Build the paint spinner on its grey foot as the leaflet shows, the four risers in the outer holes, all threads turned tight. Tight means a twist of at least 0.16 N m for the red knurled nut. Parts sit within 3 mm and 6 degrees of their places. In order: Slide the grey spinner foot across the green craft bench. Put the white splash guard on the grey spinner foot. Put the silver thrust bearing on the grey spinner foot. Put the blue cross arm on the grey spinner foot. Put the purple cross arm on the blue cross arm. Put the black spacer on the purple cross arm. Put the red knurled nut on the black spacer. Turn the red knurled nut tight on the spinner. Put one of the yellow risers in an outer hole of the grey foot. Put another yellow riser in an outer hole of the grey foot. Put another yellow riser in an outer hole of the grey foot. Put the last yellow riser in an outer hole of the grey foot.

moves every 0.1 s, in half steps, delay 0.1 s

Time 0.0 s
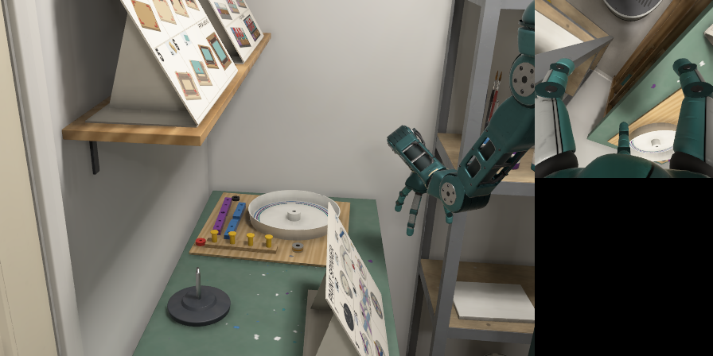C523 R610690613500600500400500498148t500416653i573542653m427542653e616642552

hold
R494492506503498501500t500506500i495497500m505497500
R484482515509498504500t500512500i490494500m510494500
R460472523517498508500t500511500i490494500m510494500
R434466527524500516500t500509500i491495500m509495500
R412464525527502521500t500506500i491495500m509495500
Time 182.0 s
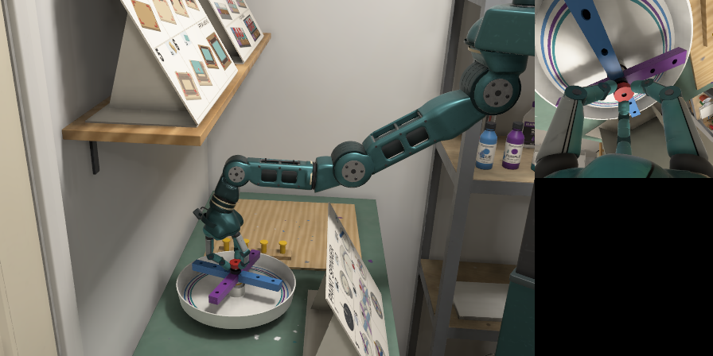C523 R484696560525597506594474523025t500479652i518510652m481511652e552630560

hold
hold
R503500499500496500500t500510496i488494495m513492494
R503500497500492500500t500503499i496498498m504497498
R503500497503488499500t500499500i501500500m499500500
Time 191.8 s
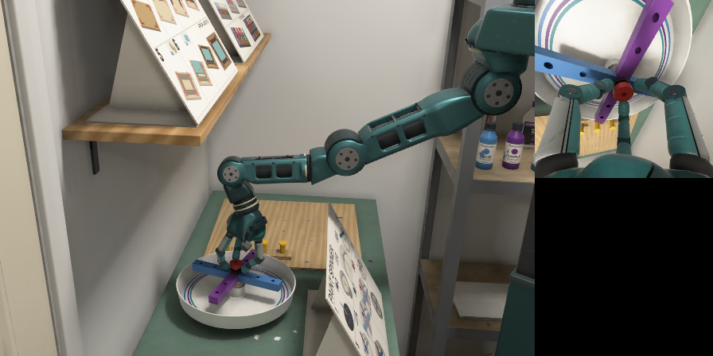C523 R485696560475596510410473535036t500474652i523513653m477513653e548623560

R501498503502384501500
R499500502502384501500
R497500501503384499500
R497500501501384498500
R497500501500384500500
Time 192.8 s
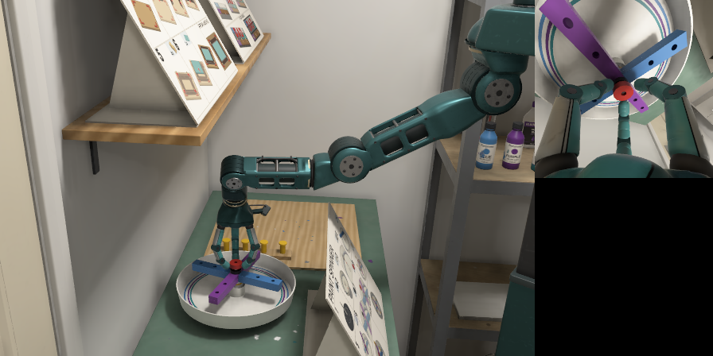C523 R485696560508596475527474408036t500474652i523513653m477513653e551627559

R498500499499430502500
R500500500499460502500
hold
hold
hold
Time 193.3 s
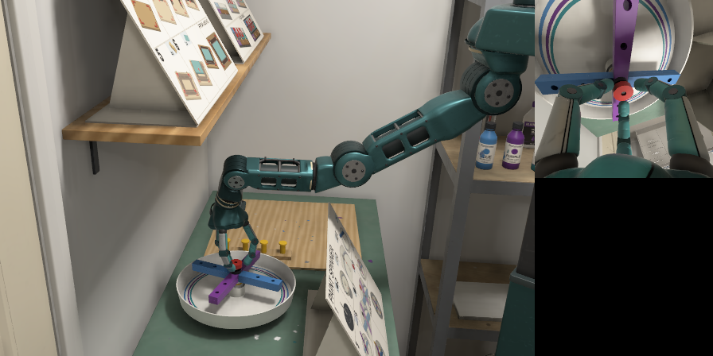C523 R485696560517596480564474428036t500474652i523513653m477513653e552629559

R500500500502504501500t500505500i495497500m505497500
R499500502502508501500
R502500501500512500500t500505500i495497500
R502500501501518498500t500499500i499499500m505497500
R502500501501538498500t500504498i495497497m505497497
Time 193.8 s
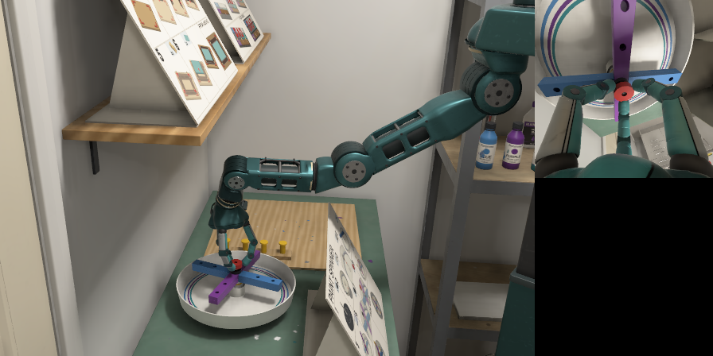C523 R484696560516597480560474425029t500477653i520512653m481511653e552629559

R502500501500562500500t500509496i489494494m511494494
R504500501500588500500t500511495i487492493m512493493
R504500501500606500500t500510496i488493494
R504498499500614500500t500511496i487492494m513492494
R504498499500616500500t500512495i486491493m514491492
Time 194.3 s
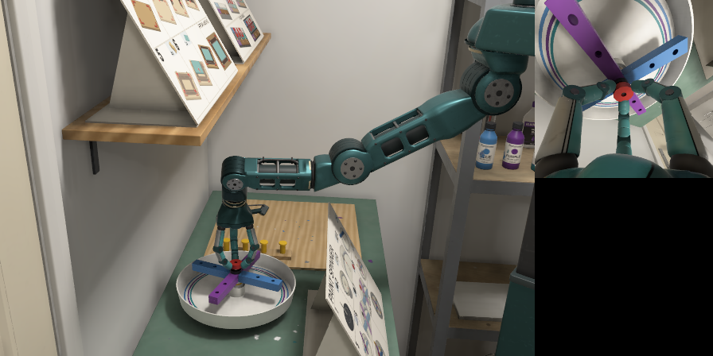C523 R485696560501597474504474403026t500478652i518511652m482510652e550627559

R504498499498616499500t500514494i484491492m516490491
R505498497498616499500
R505498497499616497500
R503498497499616497500m516490491
R503498497500616500500
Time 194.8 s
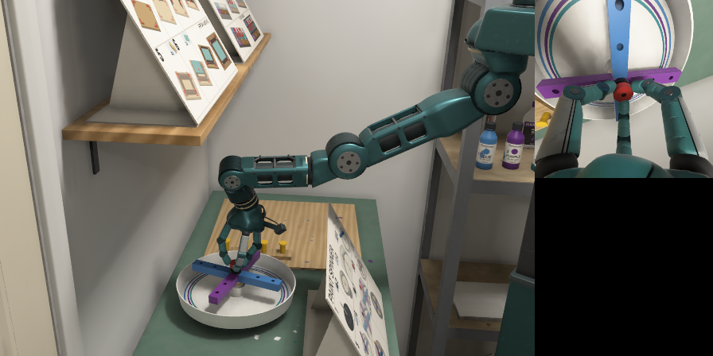C523 R485696560478597486418474449025t500478652i518510652m482510652e548623559

R503498497500616500500
R501498496498616499500
R501498496498616499500
R499498496499616502500
R499498497499616502500
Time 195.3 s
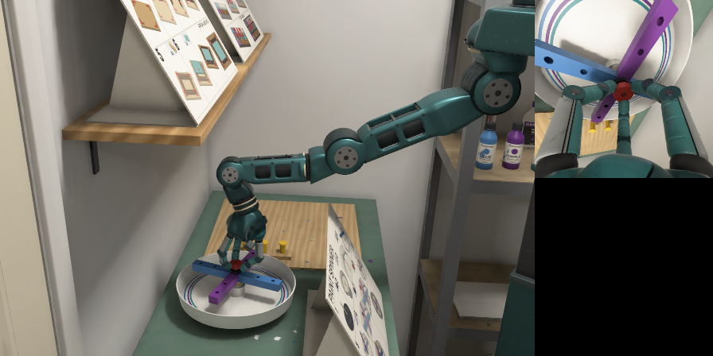C523 R485696560478597513415474547025t500478652i518510652m482510652e548622560

R499498497499616502500
R499498497499618502500
R498498499499618502500
R498498499499616502500
R498498499499616502500
